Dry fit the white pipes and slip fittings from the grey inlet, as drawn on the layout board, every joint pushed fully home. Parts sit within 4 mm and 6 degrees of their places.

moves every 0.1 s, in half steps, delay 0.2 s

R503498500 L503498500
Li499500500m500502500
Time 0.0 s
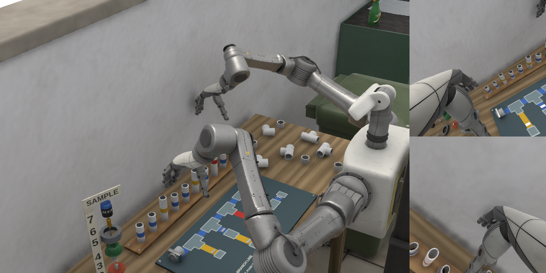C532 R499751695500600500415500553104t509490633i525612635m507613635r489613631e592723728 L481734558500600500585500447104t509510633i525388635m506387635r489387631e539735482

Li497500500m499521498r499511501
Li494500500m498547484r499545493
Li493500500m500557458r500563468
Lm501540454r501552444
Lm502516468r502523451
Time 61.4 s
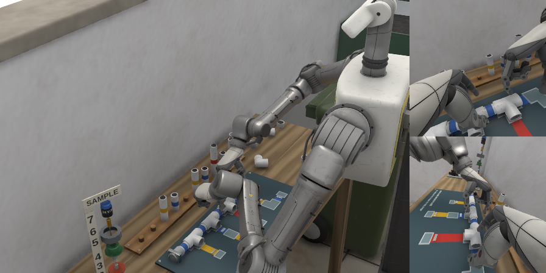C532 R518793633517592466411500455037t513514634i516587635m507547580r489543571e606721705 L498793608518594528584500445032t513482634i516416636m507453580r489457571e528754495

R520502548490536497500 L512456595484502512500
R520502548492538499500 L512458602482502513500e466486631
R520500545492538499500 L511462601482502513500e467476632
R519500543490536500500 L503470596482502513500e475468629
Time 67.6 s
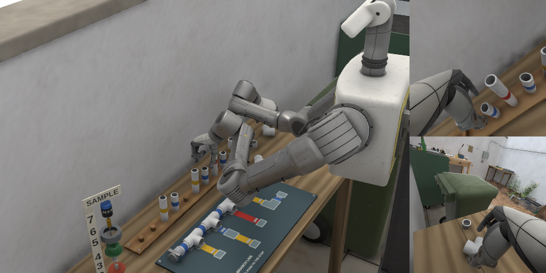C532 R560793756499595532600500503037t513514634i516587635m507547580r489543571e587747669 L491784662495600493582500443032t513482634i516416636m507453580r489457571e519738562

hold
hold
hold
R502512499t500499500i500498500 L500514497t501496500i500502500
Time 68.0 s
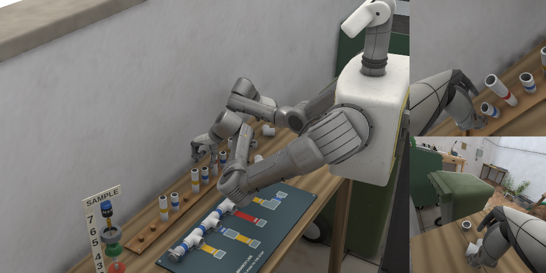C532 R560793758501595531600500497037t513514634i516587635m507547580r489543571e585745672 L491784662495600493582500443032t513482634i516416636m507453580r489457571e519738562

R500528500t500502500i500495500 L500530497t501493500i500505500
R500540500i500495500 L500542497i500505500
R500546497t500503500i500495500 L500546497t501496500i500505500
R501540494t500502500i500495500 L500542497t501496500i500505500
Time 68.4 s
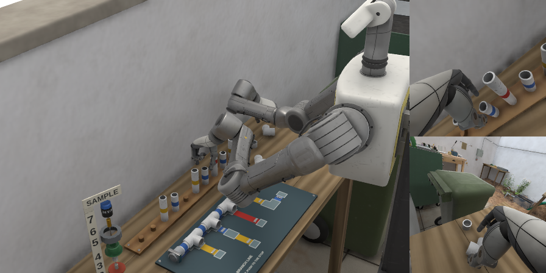C532 R560798758501595531600499498035t513515634i516584635m507547580r489543571e584744673 L491789662495600493582500443026t514478634i517419636m507453580r489457571e520739562

R501528494t500503500i500495500 L502530496i500505500
R502514496t501503500i500495500 L502516496t501496500i500505500
Rt501504500i500495500 Lt501496500i500505500
Rt501504500i500495500 Lt500499500i499506500
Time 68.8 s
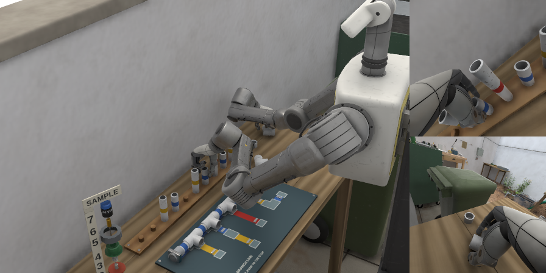C532 R560806758501595531600499497030t513517634i516579636m507547580r489543571e583743673 L490797662495600493582500443019t515473634i517424636m507453580r489457571e522741562

Rt501505500i500495500 Lt500501500i500506500
Rt501505500i500494500 Li500506500
Rt501505500i500494500 Lt500497499i500504499
Rt500501500i500498500 Lt501491498i501508497m500500499r500500498
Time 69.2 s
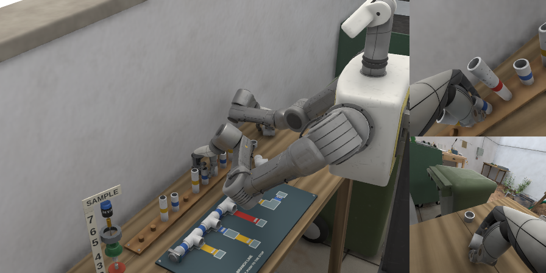C532 R560806758501595531600500498021t514523634i516572636m507547580r489543571e583743673 L490797662495600493582500443014t515472634i516431636m507453579r489457571e523741562

R500492497t500506499i501494498r500500499 L502496496t501486497i502512496m500500497r500500497
R502474496t501512497i502488496m500500497r500500497 L502480496t501485496i502514495m500500497r500500497
R502456496t501515496i502486495 L505460496t501485497i502513496m500500497r500500497e484488499
R501444492500496500500t501515497m500500496r500500497 L515448487503500498500t501486497m500500497r500500497
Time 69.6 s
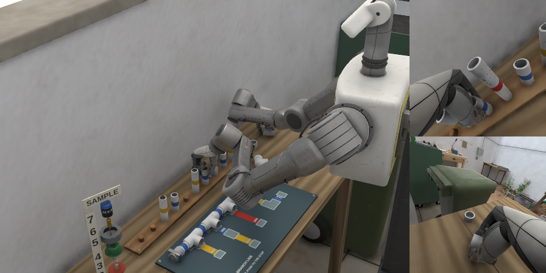C532 R560806758501595531600500498019t514524634i516570636m507547580r489543571e583743673 L490797662495600493582500443012t515471634i517433635m507453578r489456570e523741562

R501444487500490500500t501515497i502486496m500500497r500500497 L528448475506500495500t501486497m500500497r500500497
R502458479500480500500t501515497m500500497r500500497e530526483 L547458463511500492500t501486497m500500497r500500497
R505474472500470500500t501515497m500500497r500500497 L564474456515500489500t501486497i502514496m500500497r500499497
R505486466500466500500t501515497m500500497r500501497 L580494457516500488500t501486496m500500497r500499497
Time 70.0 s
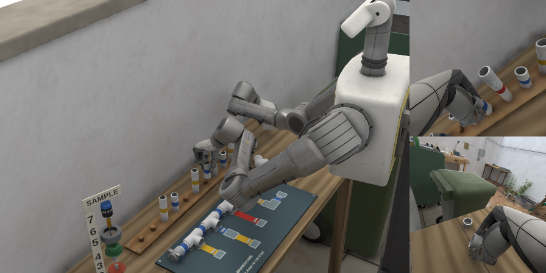C532 R560796757500595531600500501017t514525634i517569635m507547575r489543567e586746670 L494788660497600496582500443012t515470634i517433635m507453574r489456566e520741558

R504490465500464500500t501515497m500500497r500501497 L590512464518500487500t501486496m500500497e534544448
R501492464500462500500t501515497m500500497r500501497 L596524480519500486500t501486496m500500497r500499498
R503494466500462500500t501515497m500500497 L596532493519500486500t501486496m500499498
R503494466500462500500t501515497m500501497r500501498 L581536496516500488500t500487496m500499498r500499499
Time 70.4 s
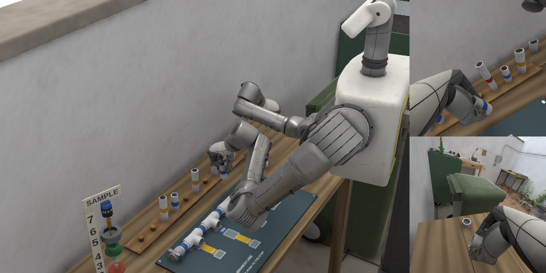C532 R560792751492595530597500525017t514525634i517569635m507547572r489544563e596755663 L510786653505600508582501443011t515470634i516433635m507453570r489455562e525751546

R503492466501462502500t501515497 L560536491513500491500t500487496r500499499
R501492464501462502500t501515497r500502499 L524534478507500493500t500487496
R501492464500462500500t501515497 L491530464t500486497
R501492464500462500500t501515497e557514486 L475520459498502501500t500486497e481498464
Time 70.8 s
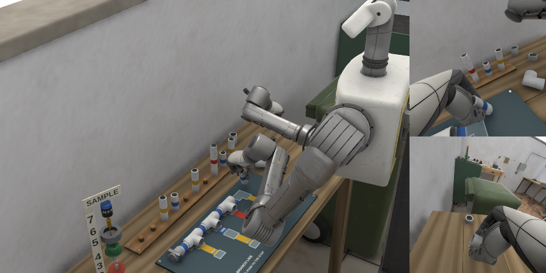C532 R560791744484595526585500552018t514525634i517569635m507548568r489545561e608762656 L528794652513597520582501443012t515470634i516433635m507452568r489454561e536759539

R501492464500462500500t501515497 L474514460494502505500t500486497e478494474
R503492466500462500500t501515497 L479512468484500512500t500486496e483492497
R504492468500462500500t501515497 L485514476477500516500t500486496e489492515
R504494468500462500500t501515497 L486518478484500512500t500486496e490496507
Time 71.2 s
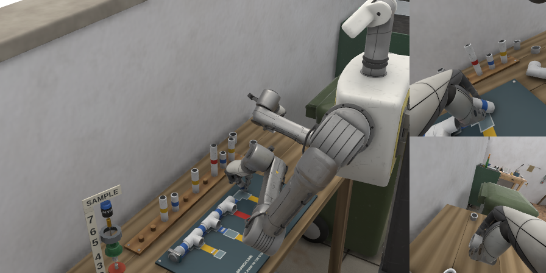C532 R560790736477595521567500574018t514525634i517569635m507548568r489547560e620765652 L524799644513597519582500443012t515470634i517433635m507452568r489454560e534759532

R503492466498462501500t501515497 L485522476495500504500t500486496e492500486
R500492466500462503500t501515497 L488516479510500493500t500486496
R499490464501462502500t501515497 L492504486518500487500t500487497
R499492464500462500500t501515497 L499500491513500491500t500487497
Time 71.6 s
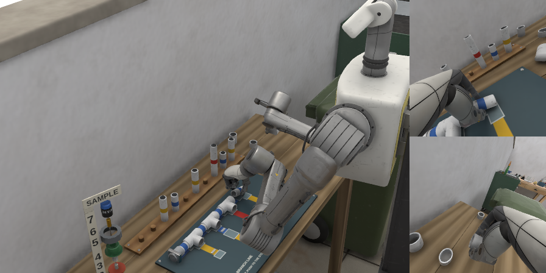C532 R560789729473595513543500590018t514525634i517569635m507548568r489547560e632767650 L521803639506599508582500443012t515470634i517433635m507452568r489454560e532759531

R501494470498464501500t501515497 L500498497t500487497
R502498482498478501500t501515497 Lt500486496
R500498493500492500500t501515497 Lt500486496
R499498498t501515497 Lt500486496
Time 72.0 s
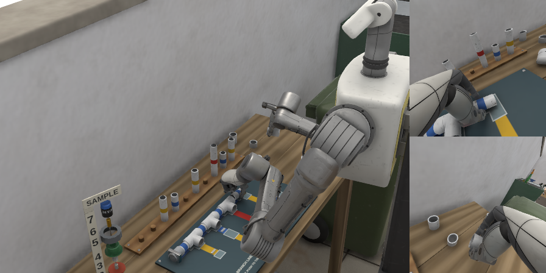C532 R560787721470595504514500599018t514525634i517569635m507548568r489547560e644766649 L520804638512598517582500443012t515470634i517433635m507452568r489454560e533760526

Rt501515497 Lt500486497
Rt501515497 Lt500486497
Rt501515497 Lt500486497
Rt501515497 Lt500486496
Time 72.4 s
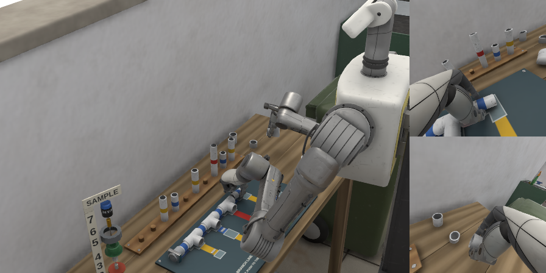C532 R560788721470595504513500599018t514525634i517569635m507548568r489547560e644766649 L520804638512598517582500443012t515470634i517433635m507452568r489454560e533760526

R502498499t501515497 Lt500486496
Rt501515497 Lt500486496
Rt501515497 Lt500486496
Rt501515497 Lt500486496
Rt501515497 Lt500486496
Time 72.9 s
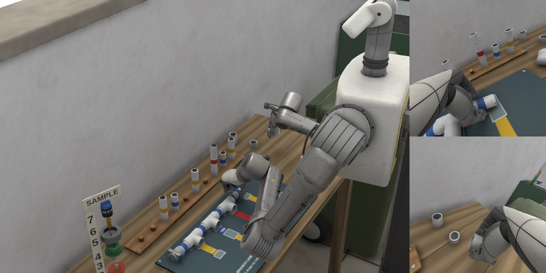C532 R560788721470595504513500599018t514525634i517569635m507548568r489547560e644766649 L520804638512598517582500443012t515470634i517433635m507452568r489454560e533760526

R500496490500492500500t501515497 Lt500486496
R496498478500476500500t501515497e531492512 Lt500486496
R495498469500464500500t501515497e543486516 Lt500486497
R493500466500462500500t501515497e543486516 Lt500486497
R490500465500462503500t501515497 Lt499486496
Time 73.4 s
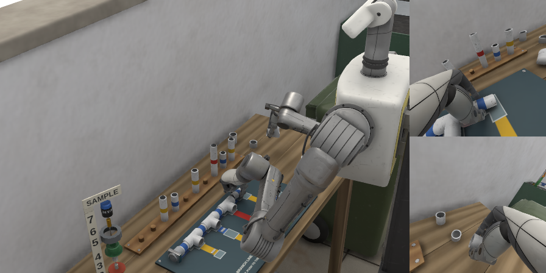C532 R559788718470595501502500600018t514525634i517569635m507548568r489547560e650765651 L520804638512598517582500443012t515470634i517433635m507452568r489454560e533759526

R490502465498460501500t501515497 Lt499486496
R490502465500460500500t501515496 Lt499486496
R491502467500462500500t501515496 Lt499486496
R488500467500462503500t501515497 Lt499486496
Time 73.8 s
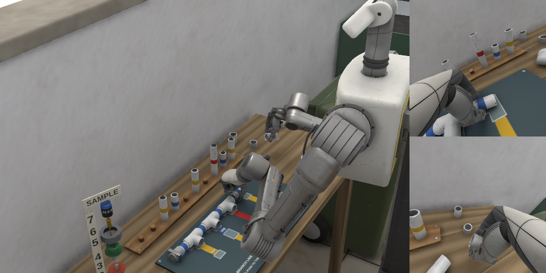C532 R557788712470595493476500597018t514525634i517570635m507548568r489547560e656762654 L520804638512598517582500443012t515470634i517433635m507452568r489454560e533759526

R490500465498460501500t501515497 Lt499486496
R490502465500460500500t501515497 Lt499486496
R488502467500462500500t501515497 Lt499486496
R488500467498462501500t501515497e520468548 Lt499486496
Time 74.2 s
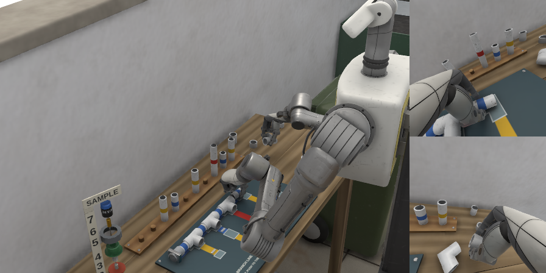C532 R555789705474595485450500586018t514525634i517570635m507548568r489547560e663758660 L520804638512598517582500443012t515470634i517433635m507452568r489454560e533759526

R490500465498460501500t501515497 Lt499486497
R490500465498460501500t501515497 Lt499486497
R488500467500462500500t501515497 Lt499486496
R487502465500462500500t501515497 Lt499486496
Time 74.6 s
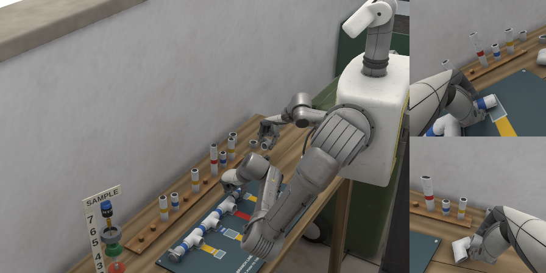C532 R552790697480595477425500566018t514525634i517570635m507548568r489547560e667750671 L520804638512598517582500443012t515470634i517433635m507452568r489454560e533759526

R489502464498460501500t501515497 Lt499486496
R490500465498460501500t501515497 Lt499486496
R488500467500462500500t501515497 Lt499486496
R487500465500462500500t501515497 Lt499486496
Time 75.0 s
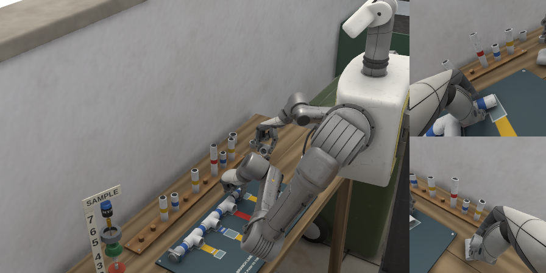C532 R550791690486595472411500545018t514525634i517570635m507548568r489547560e667745679 L520804638512598517582500443012t515470634i517433635m507452568r489454560e533759526

R489500464498462501500t501515497 Lt499486496
R487500465498462501500t501515497 Lt499486496
R487502465500460500500t501515496 Lt499486496
R489502464500460500500t501515496 Lt499486496
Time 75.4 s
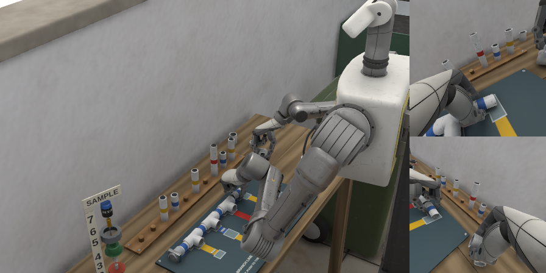C532 R548792683495595470402500518018t514525634i517570635m507548568r489547560e663738688 L520804638512598517582500443012t515470634i517433635m507452568r489454560e533759526

R489500464500462500500t501515497 Lt499486496
R489500464500462500500t501515497 Lt499486497
R489500464500462500500t501515497 Lt499486497
R489500464498462501500t501515497 Lt499486496
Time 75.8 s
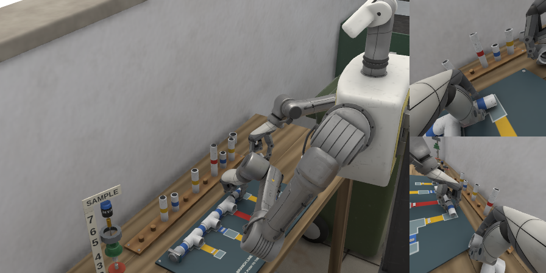C532 R545793676503595470401500489018t514525634i517570635m507548568r489547560e655732696 L520804638512598517582500443012t515470634i517433635m507452568r489454560e533759526

R487500462498462501500t501515497 Lt499486496
R489502464499460498500t501515497 Lt499486496
R487502462500460500500t501515497 Lt499486496
R487500462500462500500t501515497 Lt499486496
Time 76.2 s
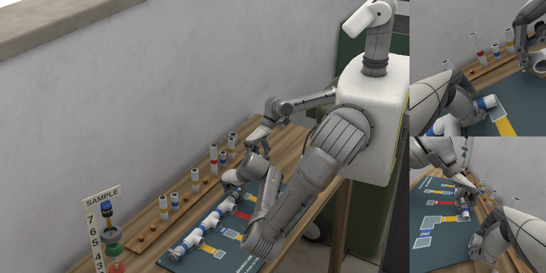C532 R543794667513595472409500458018t514525634i517570635m507548568r489547560e642729702 L520804638512598517582500443012t515470634i517433635m507452568r489454560e533759526

R490500463500462500500t501515497 Lt499486496
R489500464500464500500t501515497 Lt499486496
R490500465500466500500t501515496 Lt499486496
R492500469500470500500t501515496 Lt499486496
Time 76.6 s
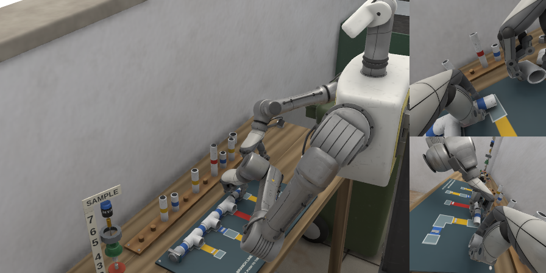C532 R541794660520595477425500433018t514525634i517570635m507548568r489547560e631730702 L520804638512598517582500443012t515470634i517433635m507452568r489454560e533759526

R493500473500474500500t501515497 Lt499486496
R494500482502482499500t501515497 Lt499486496
Rt501515497 Lt498486496
R502498496500498500500t501515497 Lt498486496
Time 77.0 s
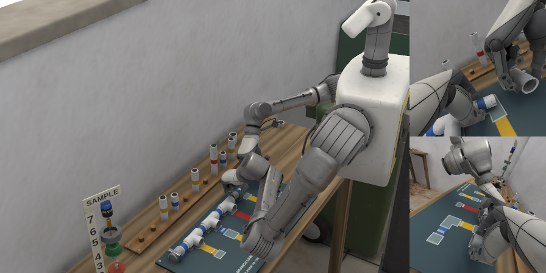C532 R539795655524595481440499420018t514525634i517570635m507548568r489547560e624730702 L520804638512598517582500443012t515470634i517433635m507452568r489454560e533759526

Rt501515497 Lt498486496
Rt501515497 Lt498486496
Rt501515497 Lt498486496
Rt501515497 Lt498486496
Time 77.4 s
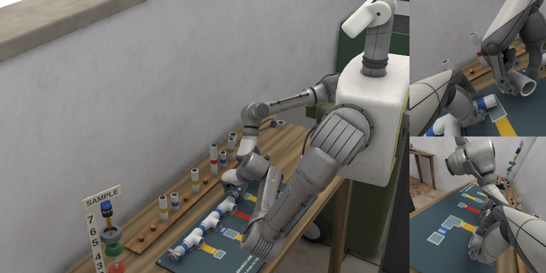C532 R539795654525595482443500418018t514525634i517570635m507548568r489547560e622730702 L520804638512598517582500443012t515470634i517433635m507452568r489454560e533759526

Rt501515497 Lt498486496
Rt501515496 Lt498486496
Rt501515496 L500500497t498486496
Rt501515497 Lt498486496
Rt501515497 Lt498486496
Rt501515497 Lt498486496
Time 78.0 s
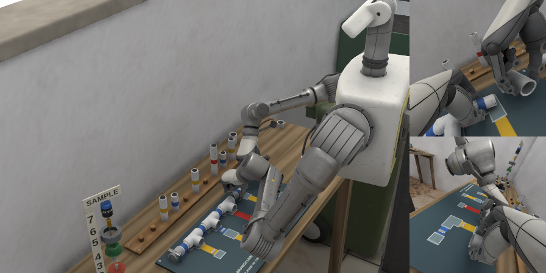C532 R539795654525595482443500418018t514525634i517570635m507548568r489547560e622730702 L520804638512598517582500443012t515470634i517433635m507452568r489454560e533759526

Rt501515497 Lt498486496
R500500497t501515497 Lt498486496
R497514492500502500500t501515497 L499500496500496500500t498486496
R493528487500504500500t501515497 L497502492502492499500t498486496
R492534486500504500500t501515497 L496502488502492499500t498486496
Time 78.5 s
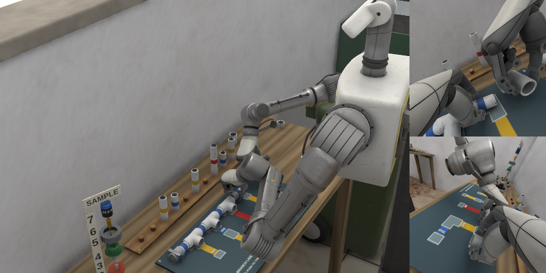C532 R538796654525595482443500418018t514525634i517570635m507548568r489547560e622731701 L519804638512598517583500444012t515470634i517433635m507452568r489454560e533760526

R491532484500504500500t501515496 L494500485t498486496
R489522478t501515496 L491498484503498500500t498486496
R487510475t501515497 L491498484506500498500t498486496
R491502484t501515497 L490498483511500495500t498486496
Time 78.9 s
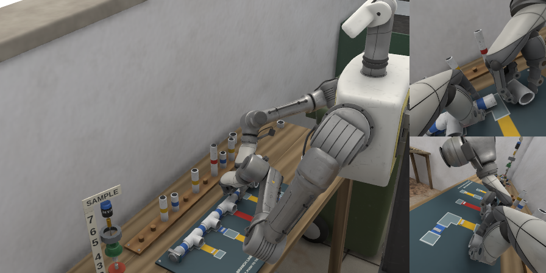C532 R537803651525595481440500420018t514525634i517570635m507548568r489547560e620734698 L518804636512598518585500447012t515470634i517433635m507452568r489454560e534760524

Rt501515497 L490498483511500492500t498486496
Rt501515497 L491498484511500492500t498486496
Rt501515497 L493498487511500495500t498486496e492496476
Rt501515497 L496498491508500497500t498486496
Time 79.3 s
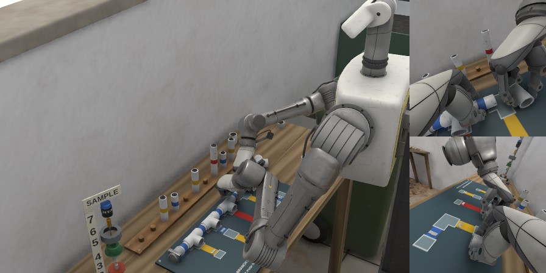C532 R535804649525595481440500420018t514525634i517570635m507548568r489547560e618736697 L516804633517595526585500447012t515470634i517433635m507452568r489454560e534761517

R500498497t501515497 Lt498486496
Rt501515497 Lt498486496
Rt501515496 Lt498486496
Rt501515496 Lt498486496
Rt501515496 Lt498486496
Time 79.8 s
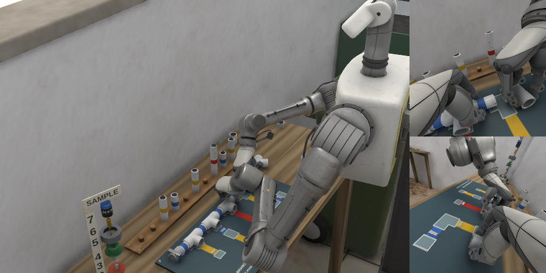C532 R535804649525595481440500420018t514525634i517570635m507548568r489547560e618736697 L516804632518594529584500447012t515470634i517433635m507452568r489454560e533760515

Rt501515497 Lt498486496
Rt501515497 Lt498486496
Rt501515497 Lt498486496
Rt501515497 Lt498486496
Rt501515497 Lt497486496
Rt501515497 Lt497486496
Rt501515497 Lt497486496
Rt501515497 Lt497486496
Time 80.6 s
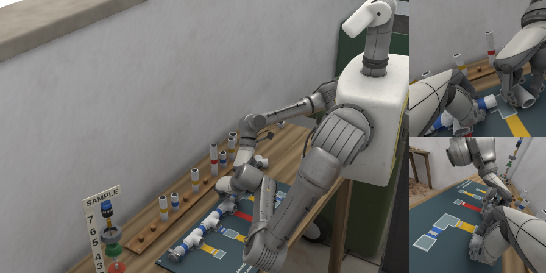C532 R535804649525595481440500420018t514525634i517570635m507548568r489547560e618736697 L516804632518594529585500447012t515470634i517433635m507452568r489454560e533760515

R496498491t501515497 Lt498493499i501507498
R490498480t501515497 Lt500501500i500501500
R487500475t501515496 Li500499500
R486500473500502500500t501515496
R488498477t501515497 Lt500500499i500499500
R490498480t500515497 Lt500501500i500499500
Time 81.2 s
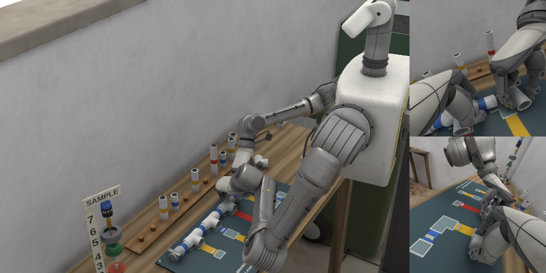C532 R533804646525595481440500420018t514525634i517570635m507548568r489547560e616737695 L515804632518594529585500447014t515472634i516432636m507452568r489454560e533760515

R491498484t500515497 Lt499505500i499495500m500500501r500500501
R491498484t501515497 Lt499507500i500490499m500500502r500502505
R491498484t501515497 Lt499505500i500492499m500501508r500501506
R492498486t500515497 Lt500501500i500496500m500500506r500501506
